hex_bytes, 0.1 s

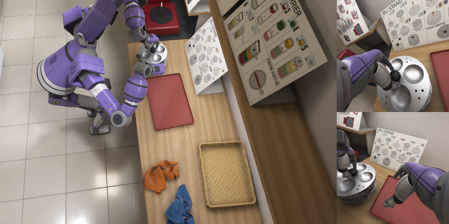R 21 1358 933, -11 91 39, 96 0 27, 52, tips 14 1 125, 15 92 126, 6 44 74, -10 40 66. L -2 1390 1117, 0 100 0, -75 0 -66, 28, tips 15 -17 124, 15 -76 126, 6 -43 74, -10 -40 66. Base. Camera 1551, 6 90 44, 100 -7 0

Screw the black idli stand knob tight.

8008008008008008007648008008008008008008008008008008008008017FF80C800800800C438007CD800800840800800800800800800800800800800
